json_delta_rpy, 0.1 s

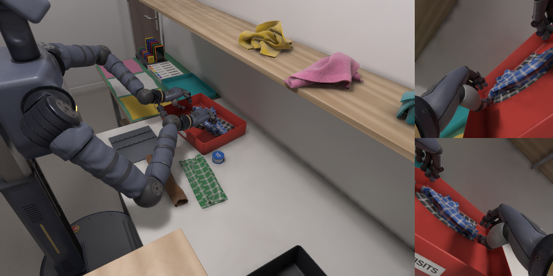R 623 -14 881, 57 11 -82, 78 25 57, 23, tips 15 28 124, 21 66 125, 4 67 125, -13 67 122, -28 69 109. L 609 184 880, 59 9 -80, -81 1 -59, 28, tips 15 -25 125, 21 -68 126, 4 -69 126, -12 -69 122, -28 -71 109. Base. Camera 154 -889 1588, 37 69 -62, 89 -47 1

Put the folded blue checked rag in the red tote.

{"right": {"position": {"x": 3.0, "y": 2.1, "z": -0.9}, "rotation": {"roll": 0.0, "pitch": 1.4, "yaw": 0.0}, "index": {"index_x": 0.0, "index_y": -1.0, "index_z": -0.1}}, "left": {"position": {"x": 6.0, "y": 1.1, "z": -1.3}, "rotation": {"roll": -0.6, "pitch": 0.8, "yaw": -0.2}}}
